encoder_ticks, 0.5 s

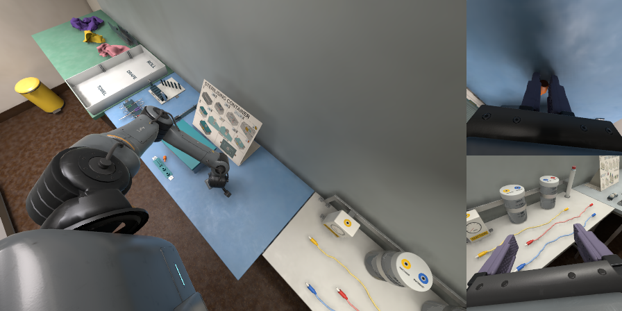R joints -54 8 -19 136 49 -7 165, 276 -325 280, 81 -48 -35, -43 -88 21, 94. L joints 32 51 -85 94 -59 -53 -144, 271 362 18, 0 34 -94, -100 1 0, 17. Torso joints 675. Base. Head 57 64. Camera 194 52 928, 25 37 -90, 84 -55 0
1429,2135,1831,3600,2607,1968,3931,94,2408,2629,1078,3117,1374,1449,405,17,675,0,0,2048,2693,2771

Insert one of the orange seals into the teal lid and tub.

1429,2135,1831,3600,2607,1968,3931,94,2417,2648,1096,3163,1313,1445,453,0,675,0,0,2048,2692,2771
